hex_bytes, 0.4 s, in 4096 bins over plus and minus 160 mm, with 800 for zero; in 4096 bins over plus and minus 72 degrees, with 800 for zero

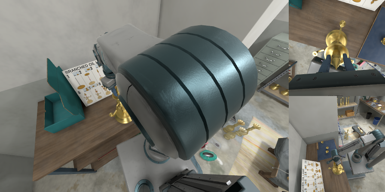R -146 409 352, 0 100 0, 58 0 81, 36. Base. Head -25 52. Camera 678, 0 79 62, 100 0 0

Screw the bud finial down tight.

7F47FA8017FF80150AAD2800800800800800
